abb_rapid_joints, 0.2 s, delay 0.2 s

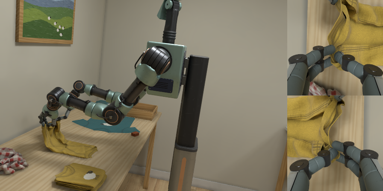R joints 28 -12 72 12 -74 -6, 654 -51 142, 41 40 -82, 88 5 46, 0, tips 0 -3 142, 12 3 144, -12 5 145. L joints 26 -11 74 12 -73 -6, 652 60 141, 42 -39 -82, -88 3 -47, 0, tips 0 7 143, 12 -8 145, -12 -8 145. Torso joints 824. Base. Camera -81 1361 646, 16 -97 -19, -98 -19 12
T_ROB_R: MoveAbsJ [27.6,-12.1,72.2,11.8,-73.7,-6.5], vmax, fine, tool0;
T_ROB_R: g_MoveTo 0.0;
T_ROB_R: Set_thumb [0.0,-3.4,142.3];
T_ROB_R: Set_index [11.5,2.6,144.1];
T_ROB_R: Set_middle [-11.5,4.7,145.0];
T_ROB_L: MoveAbsJ [26.4,-11.4,73.9,12.2,-73.4,-5.6], vmax, fine, tool0;
T_ROB_L: g_MoveTo 0.0;
T_ROB_L: Set_thumb [0.0,6.9,143.1];
T_ROB_L: Set_index [11.5,-7.8,145.4];
T_ROB_L: Set_middle [-11.5,-7.5,145.2];
Set_torso [824.3];
Set_base [0.0,0.0,0.0];

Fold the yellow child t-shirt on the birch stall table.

T_ROB_R: MoveAbsJ [29.1,-11.6,67.5,12.0,-69.9,-6.7], vmax, fine, tool0;
T_ROB_R: Set_thumb [0.0,14.3,131.9];
T_ROB_R: Set_index [11.5,-10.5,136.9];
T_ROB_R: Set_middle [-11.5,-11.7,136.7];
T_ROB_L: MoveAbsJ [28.2,-10.7,68.9,12.7,-69.9,-6.5], vmax, fine, tool0;
T_ROB_L: Set_thumb [0.0,0.0,140.0];
T_ROB_L: Set_index [11.5,-1.4,142.7];
T_ROB_L: Set_middle [-11.5,-1.6,142.8];
Set_base [-0.2,-0.1,0.0];
